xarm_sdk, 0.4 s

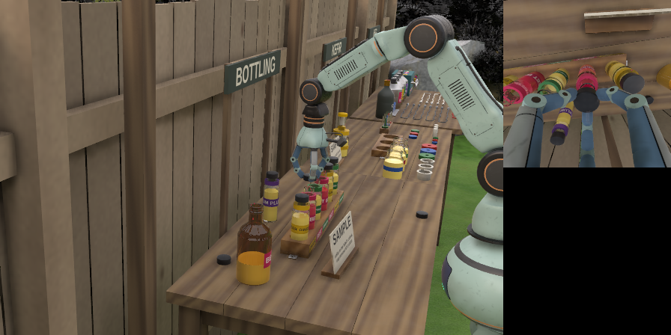R 502 -114 207, -1 1 -100, 61 80 0, 32, tips 0 -25 145, 20 12 145, -20 12 144. Base. Camera 117 1529 743, 31 -90 -30, -94 -34 4
arm.set_servo_cartesian([501.5, -114.4, 206.9, 180.0, -0.5, 142.7])
arm.set_gripper_position(191)
arm.move_thumb(0.0, -24.8, 145.1)
arm.move_index(20.2, 11.6, 144.6)
arm.move_middle(-20.4, 12.4, 144.5)
base.move(0.0, 0.0, 0.0)

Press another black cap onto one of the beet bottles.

arm.set_servo_cartesian([501.8, -114.3, 203.5, 179.9, -0.1, 142.7])
arm.set_gripper_position(102)
arm.move_thumb(0.0, 3.9, 129.7)
arm.move_index(-12.3, -8.1, 122.3)
arm.move_middle(12.1, -8.1, 121.2)
base.move(0.0, -0.1, 0.0)
